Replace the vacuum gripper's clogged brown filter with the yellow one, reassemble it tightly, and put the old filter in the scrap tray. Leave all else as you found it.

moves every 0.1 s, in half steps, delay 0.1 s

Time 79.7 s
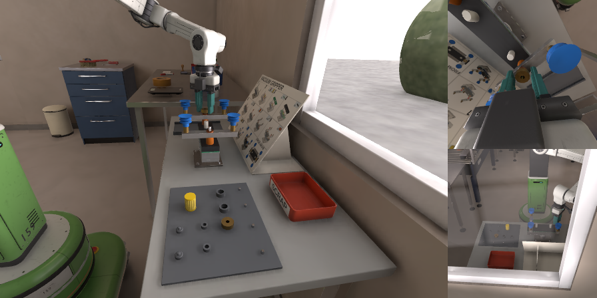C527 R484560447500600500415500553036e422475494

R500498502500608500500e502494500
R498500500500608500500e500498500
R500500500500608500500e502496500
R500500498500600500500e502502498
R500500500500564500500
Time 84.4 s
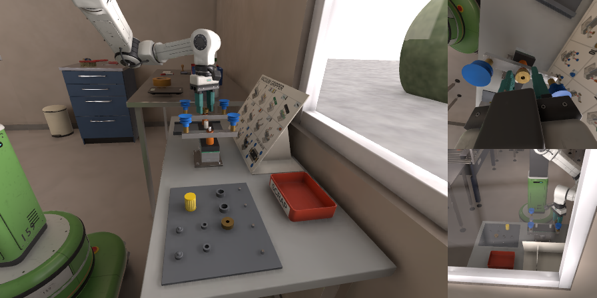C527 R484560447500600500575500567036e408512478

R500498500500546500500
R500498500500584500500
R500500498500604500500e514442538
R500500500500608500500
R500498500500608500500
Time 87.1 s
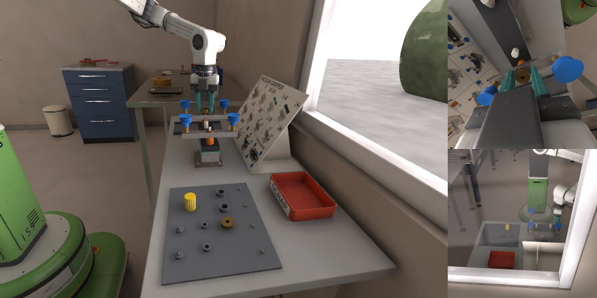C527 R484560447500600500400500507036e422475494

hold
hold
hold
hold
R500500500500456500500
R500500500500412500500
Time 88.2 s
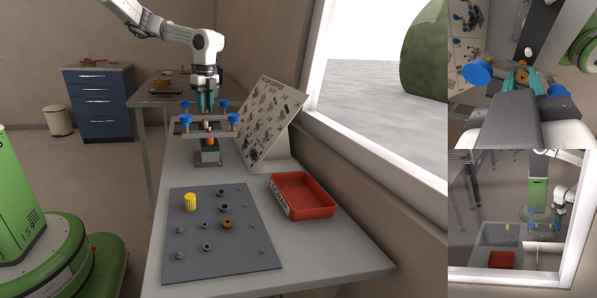C527 R484560447500600500440500420029e416488491

R498500500500392500500
R498500500500392500500
R498498500500392500500
R498498500500392500500e485550474
R498498500500394500500
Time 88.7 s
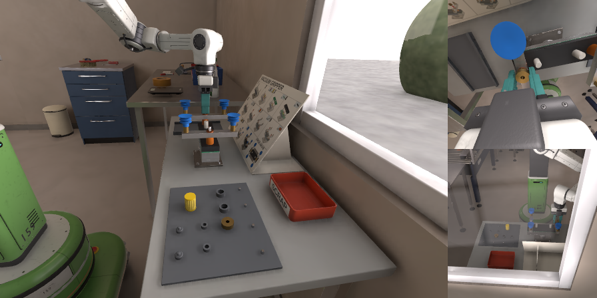C527 R484560447500600500533500406029e411502485

R498498500500394500500
R498498500500392500500e494530482
R498496500500392500500e500504498
R498496500500392500500e502498500
R498496500500392500500e500498500
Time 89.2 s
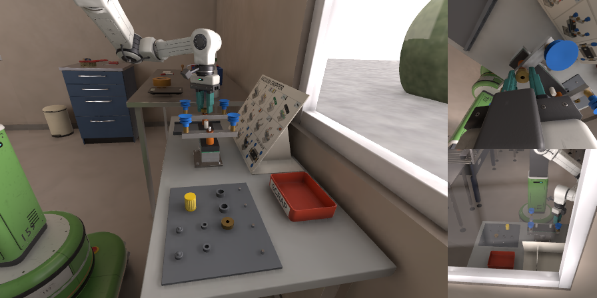C527 R484560447500600500597500475029e409509481

R498496500500392500500e503492505
R498494500500394500500e499508494
R500494500500400500500
R500496500500436500500
R500500498500476500500
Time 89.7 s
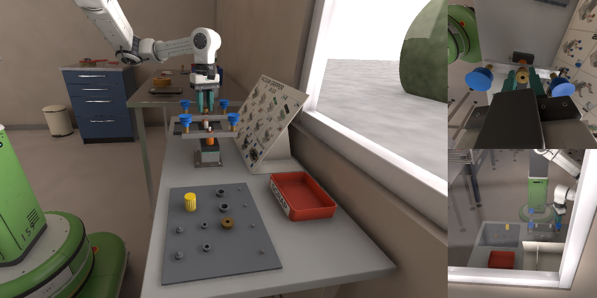C527 R484559447500600499578500563029e408513477

hold
hold
hold
R500494500500514500500e504484511
R500490500502530500500
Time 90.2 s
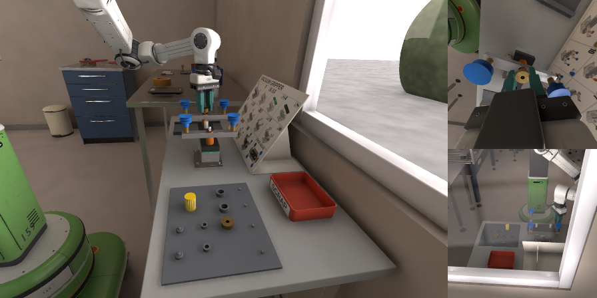C527 R484559447500600500577500563029e409513478

R500484500502546500500
R500478498500552500500e510462527
R502458492498540500500e520440537
R505442479498526500500e533438536
R515444448500526500500e565440531
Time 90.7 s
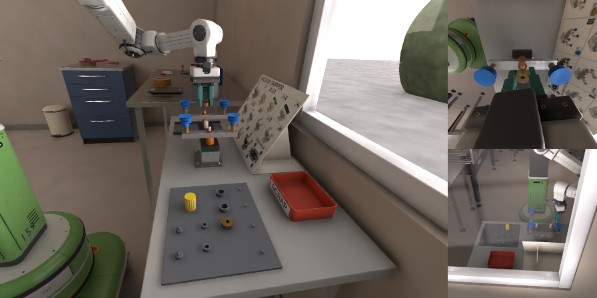C527 R485550445500600500595500532029e413500486

R525460415500534500500e596452519
R529478396500540500500e615476499
R530492390500540500500e617500481
R531498388500542500500e620508467
R531500388500542500500e620508457
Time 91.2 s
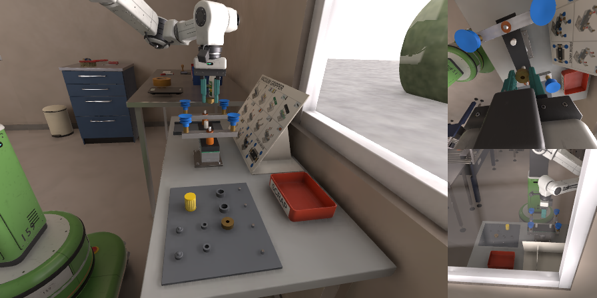C527 R492545419500600501600500498029e443495484

R532500390498542500500e616506446
R532498390498540500500e612504439
R531498388498540500500e610502428
R531500388500542500500e605498421
R531500388500542500500e597496415
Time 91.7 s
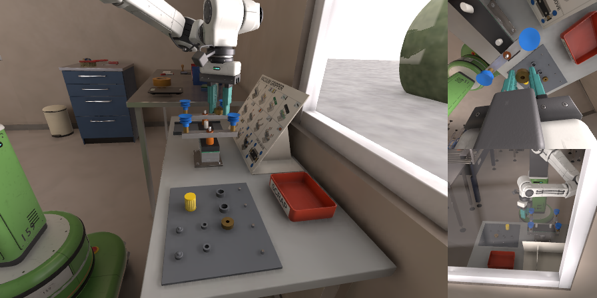C527 R501545390500600500592501461029e473495467

R533498388498542498500e587492411
R531498388498542498500e580490407
R532500390500540500500e572488403
R532506390500540500500e563490401
R530514392498542500500e552490401
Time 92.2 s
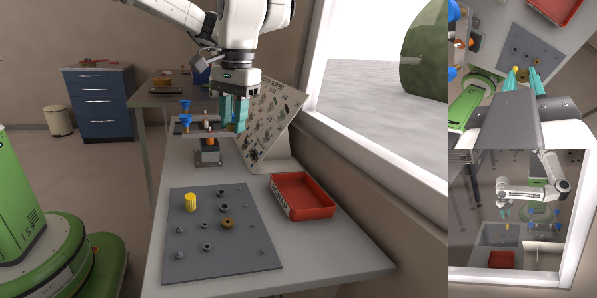C527 R509545361500600501571501429029e494493441

R529530396498542498500e539498404
R529546404498542498500e528506408
R524570419498542500500e513522421
R520588437498540500500e498538434
R513602458500538500500
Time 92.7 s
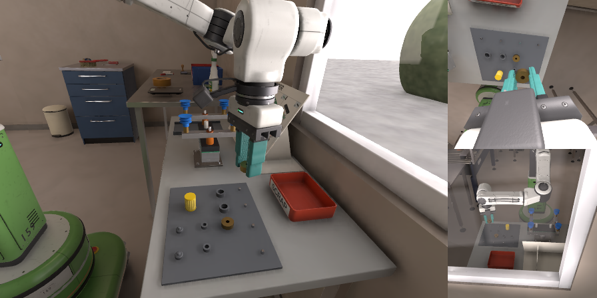C527 R516560337500600500539500408029e500496418

R508610475500536498500
R504614491498528498500
R502614500498518500500e477544483
R501600504500508500500e481534486
R501578504
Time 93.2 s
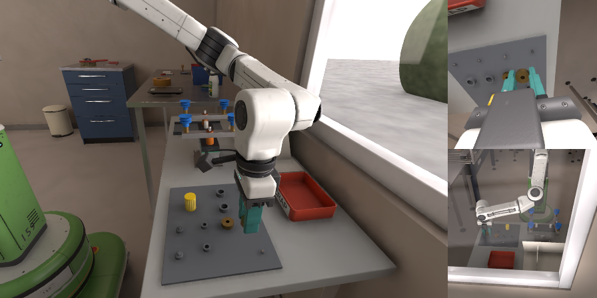C527 R517589334500600500518500402029e495507410

R500552502
R500532502
R500514500
hold
hold
